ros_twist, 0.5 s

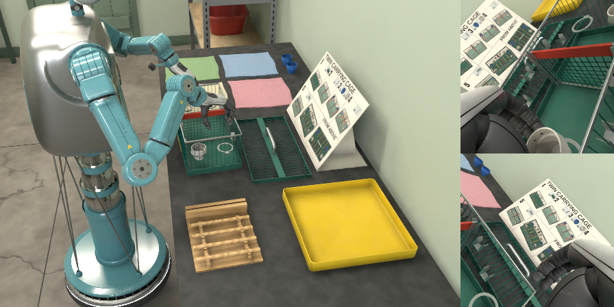R 420 -230 1008, 14 3 -99, 98 17 14, 57, tips 15 10 124, 21 83 126, 4 82 125. L 392 106 931, -4 3 -100, -83 56 5, 45, tips 16 -13 124, 21 -73 125, 4 -73 125. Base. Camera 28 -1470 1855, 26 75 -60, 94 -33 -1

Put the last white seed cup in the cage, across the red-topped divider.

right_twist: {linear: {x: 0.000, y: 0.000, z: 0.000}, angular: {x: 0.00, y: 0.00, z: 0.00}}
right_gripper: {position: 0.058}
right_thumb: {thumb_x: 0.000, thumb_y: 0.000, thumb_z: 0.000}
right_index: {index_x: 0.000, index_y: 0.000, index_z: 0.000}
right_middle: {middle_x: 0.000, middle_y: 0.000, middle_z: 0.000}
left_twist: {linear: {x: 0.000, y: 0.000, z: -0.025}, angular: {x: 0.00, y: 0.00, z: 0.00}}
left_gripper: {position: 0.030}
left_thumb: {thumb_x: 0.000, thumb_y: 0.000, thumb_z: 0.000}
left_index: {index_x: 0.000, index_y: 0.000, index_z: 0.000}
left_middle: {middle_x: 0.000, middle_y: 0.000, middle_z: 0.000}
cmd_vel: {linear: {x: 0.000, y: 0.000}, angular: {z: 0.000}}
